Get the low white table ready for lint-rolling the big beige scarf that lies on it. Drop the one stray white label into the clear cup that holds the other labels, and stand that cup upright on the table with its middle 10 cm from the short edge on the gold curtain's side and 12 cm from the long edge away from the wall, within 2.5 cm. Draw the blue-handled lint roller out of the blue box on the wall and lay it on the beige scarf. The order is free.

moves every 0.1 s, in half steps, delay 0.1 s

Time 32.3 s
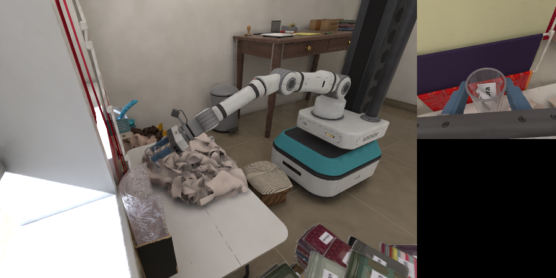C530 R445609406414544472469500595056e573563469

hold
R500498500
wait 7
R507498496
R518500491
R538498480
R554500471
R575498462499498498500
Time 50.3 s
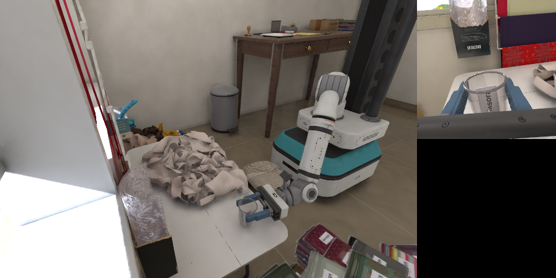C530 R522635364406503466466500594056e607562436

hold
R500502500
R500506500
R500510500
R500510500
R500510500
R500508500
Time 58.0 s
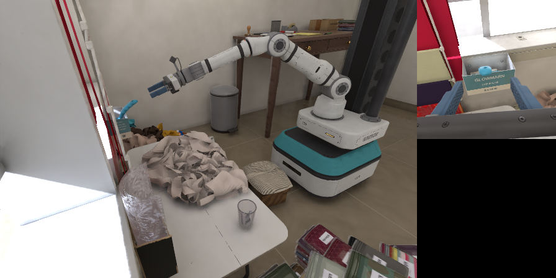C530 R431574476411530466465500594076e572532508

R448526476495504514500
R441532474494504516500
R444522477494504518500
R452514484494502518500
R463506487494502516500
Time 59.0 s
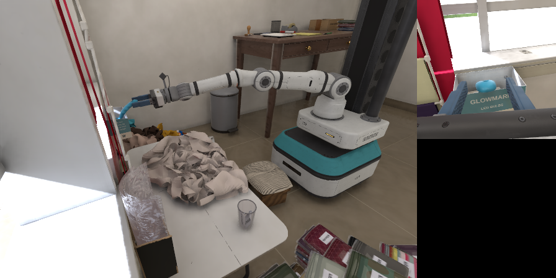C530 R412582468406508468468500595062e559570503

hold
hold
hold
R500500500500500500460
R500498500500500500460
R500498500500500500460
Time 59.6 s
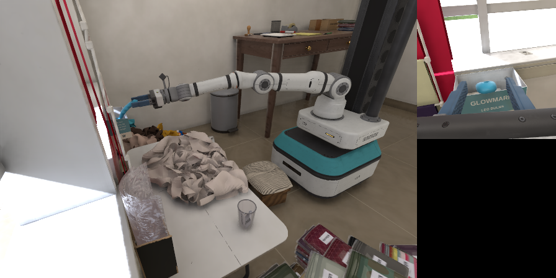C530 R412582468406507468468500595062e559572503

R500498500500500500460
R500500500500500500460
R500500500500500500462
hold
hold
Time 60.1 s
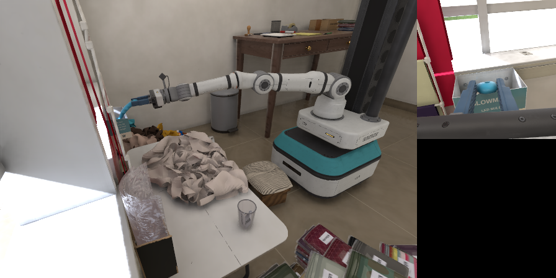C530 R412581468406507468468500595031e559572503

hold
R502496499
R502490499
R502478501501500502500
R502466501
R504458501499500504500
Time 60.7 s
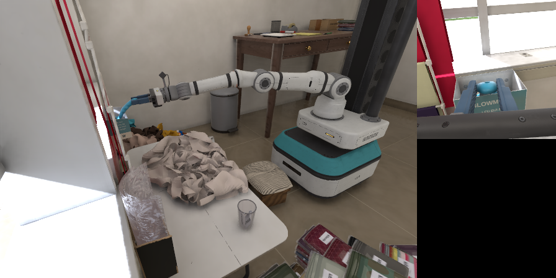C530 R412579468406507468468500595031e559570503

R506454500
R506446500499500504500
R507444502499500504500
R507442502497500505500
R509440502497500505500
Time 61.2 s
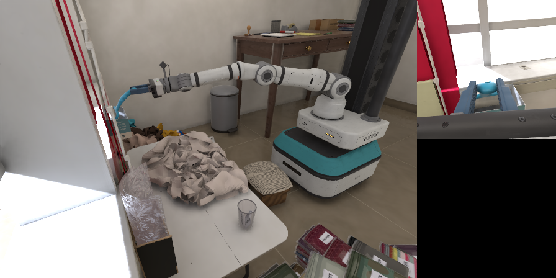C530 R414567468405504468468500595031e561562503

R509440502
R509442502499500504500
R509446504
R509450502
R507462502
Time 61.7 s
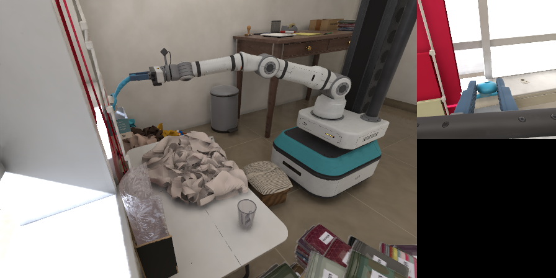C530 R416553469405500468468500595031e563553504

R504474501
hold
R500494500499500502500
hold
hold
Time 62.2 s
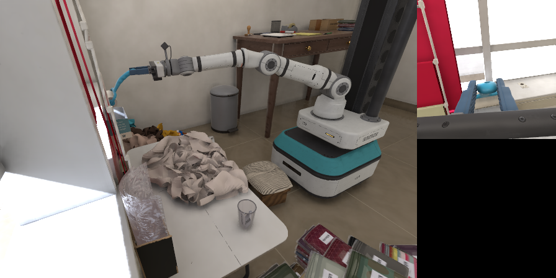C530 R417549469405500468468500595031e564550504

hold
hold
hold
R500496500
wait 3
R504500501501500498500
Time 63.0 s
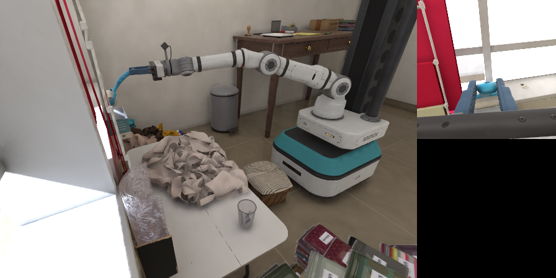C530 R417548469405500468468500595031e564550504

R514502505501498496500
R534502512502496493500
R555508521505496488500
R575516519506494484500
R587532514508490481500
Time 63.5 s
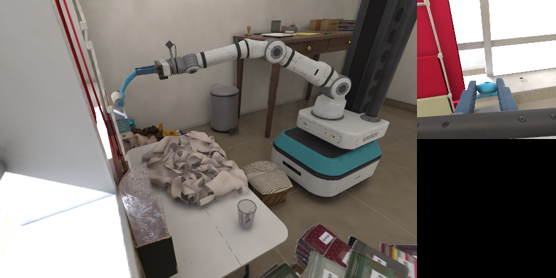C530 R424550471406506466466500594031e569538506

R587554500509488479500
R583570484511486479500
R579584471511484479500
R578588467511482479500
R575592462509482481500
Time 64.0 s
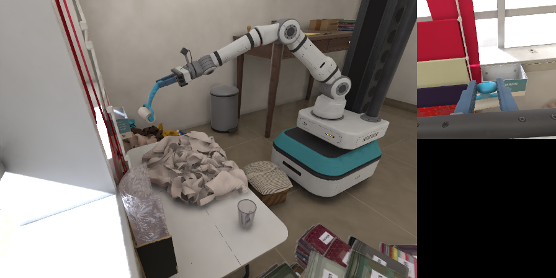C530 R445565469413525457455499589031e582519508

R572592458509482481500
R566594454509482485500
R560592451507482488500
R550592454506484490500
R543584460504486493500
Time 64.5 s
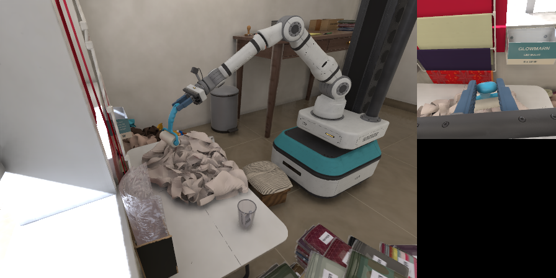C530 R462588458425539447442500582031e585516506

R532570471503490495500
R520558482
R510550491
R507542494
R505530495
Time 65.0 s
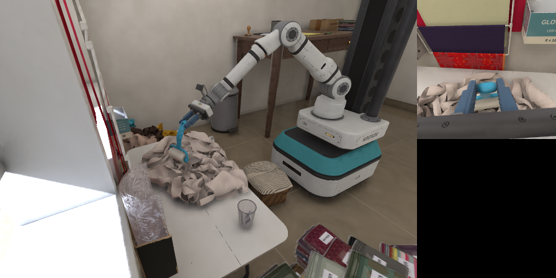C530 R468604453429542444438500578031e581521503

R503522497
hold
hold
hold
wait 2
R502500499
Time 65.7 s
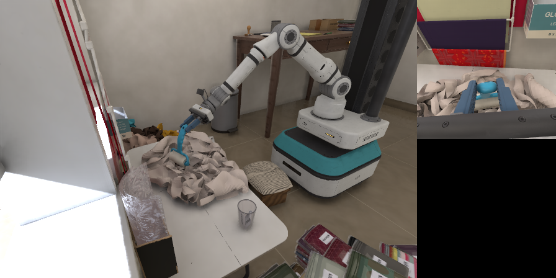C530 R469608452429542444438500578031e580523502

hold
hold
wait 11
R500500500500498500507
R502504501
R505512505
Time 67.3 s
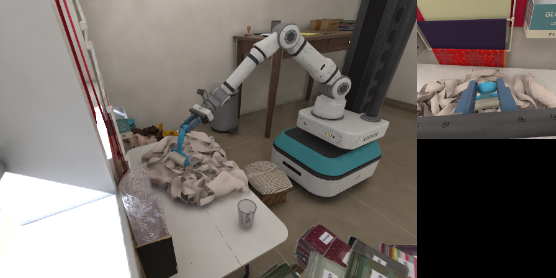C530 R469608452429542443438500578031e580523502

R513524511
R519534516
R524538521
R526540522
R529538523
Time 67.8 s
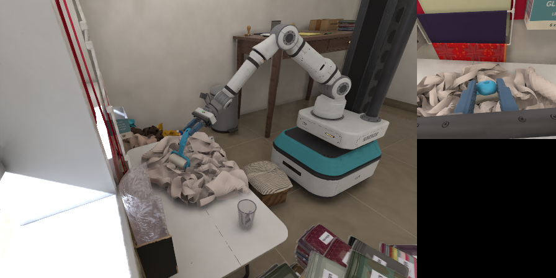C530 R472614455429542443437500578032e579524503

R529538523
R529536523
R529540523
R526540522
R524542521
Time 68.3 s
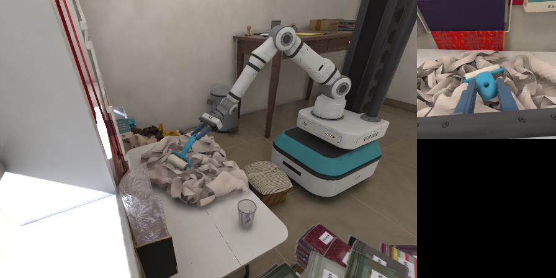C530 R479624461430542443437500578031e577525505

R521544517
R518542512
R513538509
R508532508
R505524505
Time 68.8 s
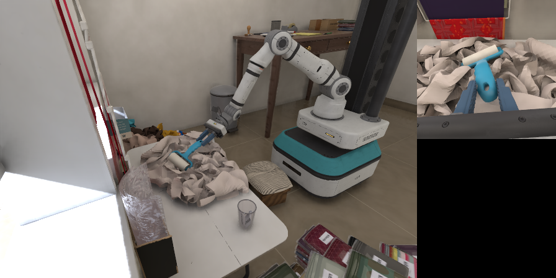C530 R484634465430542443437500578031e574530506

R503514503
hold
R501502502
R500500500
hold
hold
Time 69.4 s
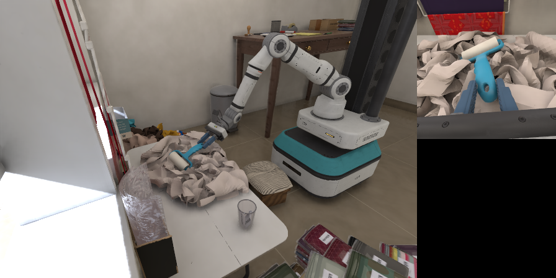C530 R485638465430542443437500578031e573532507

R500500500500502500526
hold
hold
hold
hold
hold
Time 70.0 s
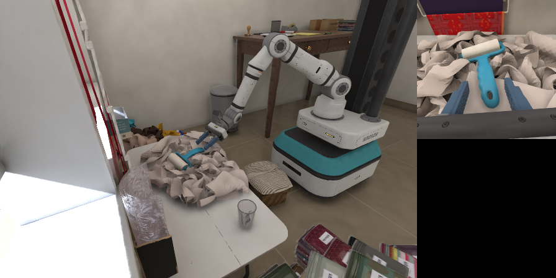C530 R485638465429542443438500578057e573532506

R502494501500500500507
R505488505
R511472510502500499524
R516458514503498497500
R523434517504498493528
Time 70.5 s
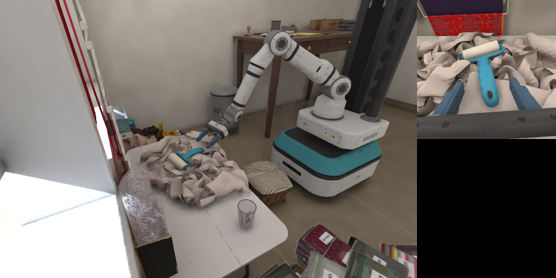C530 R487634467429543444438500578077e574530507

R527422518509498487500
R529410517514500482520
R528412520517500479500
R524424521514500482500
R515446517512500489500
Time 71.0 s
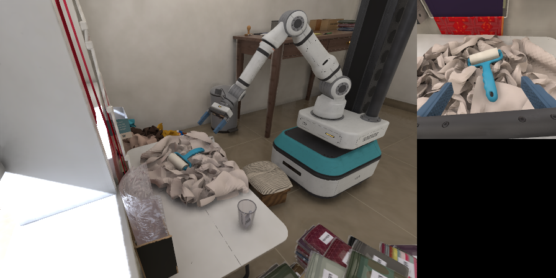C530 R493614471436557448437500578110e589511510

R507472511507502494500
R503488503
R502498499501500498500
hold
hold
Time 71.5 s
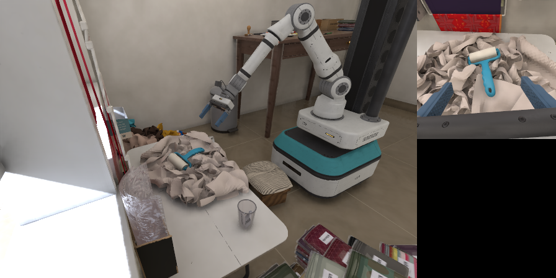C530 R495609473438562451438500578110e595505511

hold
hold
hold
hold
hold
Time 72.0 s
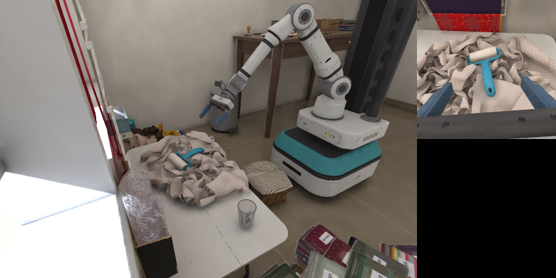C530 R495609473439562451438500578110e595505511

hold
hold
hold
hold
hold
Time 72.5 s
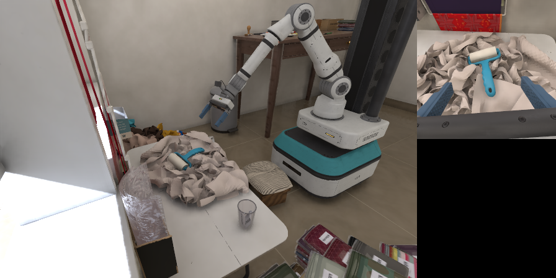C530 R495609473439562451438500578110e595505511

done
